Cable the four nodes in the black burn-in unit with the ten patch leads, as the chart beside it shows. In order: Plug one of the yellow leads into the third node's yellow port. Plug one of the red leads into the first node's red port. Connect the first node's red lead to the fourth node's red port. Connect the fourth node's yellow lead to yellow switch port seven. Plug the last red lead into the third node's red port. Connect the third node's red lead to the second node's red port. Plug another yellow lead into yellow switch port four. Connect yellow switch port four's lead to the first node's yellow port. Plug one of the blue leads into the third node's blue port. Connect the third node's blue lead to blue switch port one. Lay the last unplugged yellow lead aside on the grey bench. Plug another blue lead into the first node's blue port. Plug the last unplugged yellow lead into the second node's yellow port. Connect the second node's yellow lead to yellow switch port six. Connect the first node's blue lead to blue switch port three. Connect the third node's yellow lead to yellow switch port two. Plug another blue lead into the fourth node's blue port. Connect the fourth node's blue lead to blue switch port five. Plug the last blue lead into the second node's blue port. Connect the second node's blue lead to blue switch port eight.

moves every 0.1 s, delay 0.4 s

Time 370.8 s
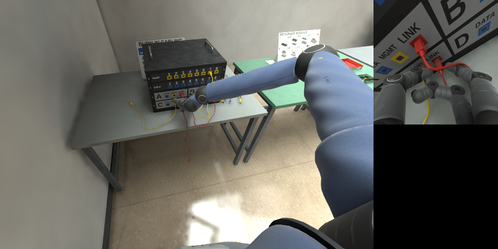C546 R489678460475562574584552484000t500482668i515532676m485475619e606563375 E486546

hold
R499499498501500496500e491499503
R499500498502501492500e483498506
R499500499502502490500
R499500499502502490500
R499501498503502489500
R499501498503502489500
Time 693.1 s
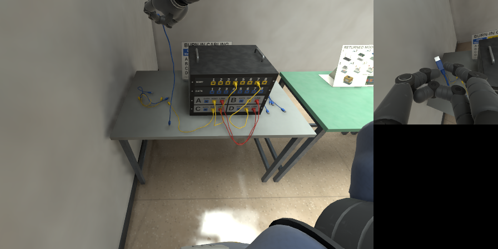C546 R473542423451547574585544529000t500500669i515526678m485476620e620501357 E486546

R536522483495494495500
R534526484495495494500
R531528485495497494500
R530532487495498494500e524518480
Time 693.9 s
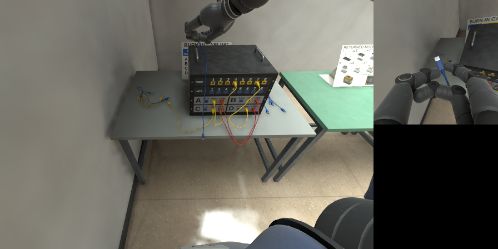C546 R504554409447560560585538537000t500500669i515526678m485476620e654517336 E486546

R514550495496502494500e505516499
R511550496496504494500
R510550497497505494500
R508551497497506495500
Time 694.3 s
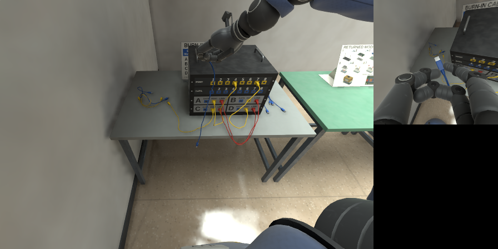C546 R516572405452568556587533536000t500500669i515526678m485476620e660523331 E486546

R507552498497507495500e493513512
R506552499497509495500e488508516
R505552499498510495500e484510520
R503552499498511496500e482512522
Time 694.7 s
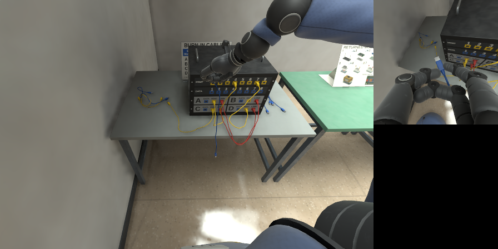C546 R522597404461575554592527529000t500500669i515526678m485476620e660529334 E486546

R503552501498512496500
R502552504497512496500
R500551507497512496500
R499548511498513496500e466513530
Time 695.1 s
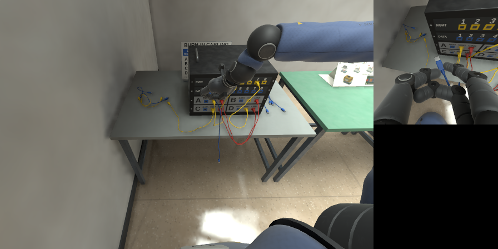C546 R525617404472579555596522517000t500500669i515526678m485476620e654533341 E486546

R498545514498514497500e464511529
R499538514499515498500
R499534513501517499500
R499530514503517499500
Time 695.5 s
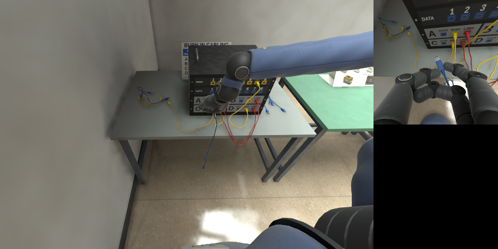C546 R527643406487583555599517497000t500500669i515526678m485476620e643539353 E486546

R498529516503516499500
R498527519503511500500
R498524522502507500500e485516508
R500519523501504500500e492512505
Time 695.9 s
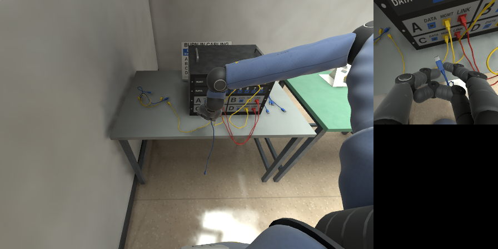C546 R527660413502583555596515474000t500500669i515526678m485476620e627544365 E486546

R499515523e496510501
R499511518
R499505514
R499502512
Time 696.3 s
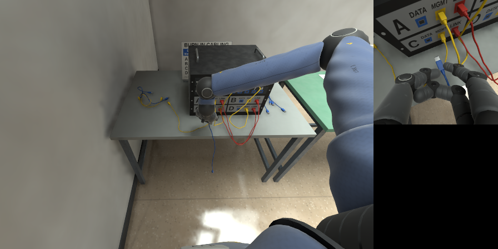C546 R528671421510582557591515462000t500500669i515526678m485476620e616551371 E486546

R499501512
R498501511
R499501511
R499501508
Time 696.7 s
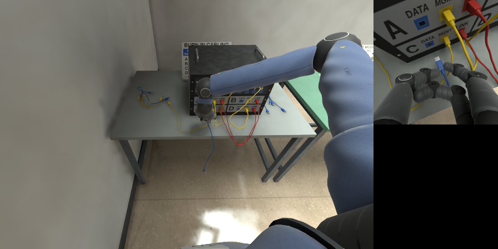C546 R527677430511582557590515460000t500500669i515526678m485476620e613554373 E486546

R499500505
R499499502
hold
hold
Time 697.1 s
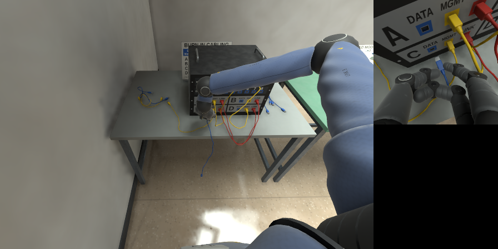C546 R527679435511581557591515460000t500500669i515526678m485476620e613555373 E486546

hold
hold
hold
R500498500
